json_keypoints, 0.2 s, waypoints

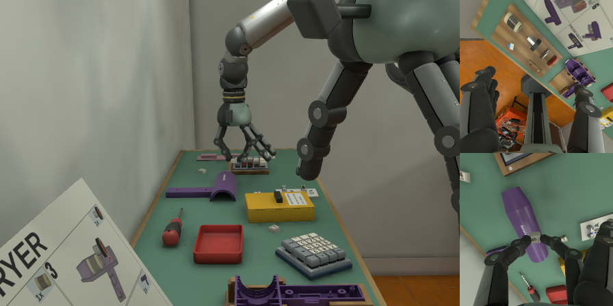R 160 -716 91, 1 1 -100, -60 80 0, 13, tips 0 -18 145, 23 100 132, 0 13 147, -23 95 135. L 607 66 303, 0 0 -100, 0 -100 0, 126, tips 0 76 145, 23 -74 147, 0 -74 147, -23 -74 147. Base. Camera 877 251 407, -57 -78 -25, -81 59 -2
{"right": {"points": [158.9, -717.4, 210.9, 170.1, -729.8, 90.8, 149.9, -703.0, 90.9], "thumb": [0.0, -17.8, 145.1], "index": [23.0, 100.0, 131.6], "middle": [0.0, 13.4, 146.6], "ring": [-23.0, 95.3, 135.4]}, "left": {"points": [607.0, 65.4, 423.3, 606.7, -7.5, 303.1, 606.7, 138.6, 303.4], "thumb": [0.0, 75.7, 144.9], "index": [23.0, -74.0, 146.6], "middle": [0.0, -74.0, 146.6], "ring": [-23.0, -74.0, 146.6]}, "base": [0.0, 0.0, 0.000]}

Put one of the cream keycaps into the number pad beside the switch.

{"right": {"points": [68.7, -786.6, 206.7, 80.4, -796.7, 86.7, 58.4, -775.3, 86.7], "thumb": [0.0, -16.9, 144.9], "index": [23.0, 100.0, 131.8], "middle": [0.0, 11.6, 145.6], "ring": [-23.0, 99.5, 131.0]}, "left": {"points": [606.7, 65.8, 423.2, 606.6, -7.1, 303.1, 606.6, 139.0, 303.3]}, "base": [0.3, 0.1, -0.001]}
